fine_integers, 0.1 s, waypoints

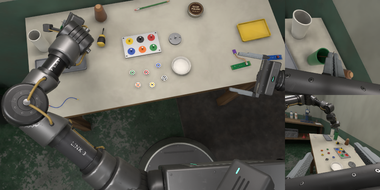R 422 -103 228, 29 95 -7, 88 -24 42, 110. L 683 498 159, 68 40 -62, 72 -53 44, 2. Camera 168 237 974, 25 -2 -97, -6 -100 1
42179,-10327,22781,-12875,-14820,-16715,11000,68268,49799,15850,23632,15014,13572,213

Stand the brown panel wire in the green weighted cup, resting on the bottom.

42160,-10355,22801,-12871,-14818,-16718,11000,68259,49809,14250,23554,14976,13522,20
